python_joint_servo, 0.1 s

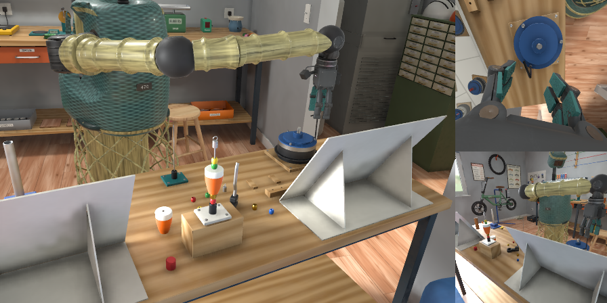R joints 98 -14 93 63 97 94 -157, 701 399 185, 0 1 -100, -82 58 0, 67. Torso joints 554. Camera 1502 -578 613, -72 54 -44, 58 81 5
arm.servo_j([1.717, -0.243, 1.620, 1.099, 1.690, 1.642, -2.746])
arm.gripper.move(0.067)
torso.move(0.554)

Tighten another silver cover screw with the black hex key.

arm.servo_j([1.715, -0.241, 1.618, 1.104, 1.689, 1.639, -2.743])
arm.gripper.move(0.027)
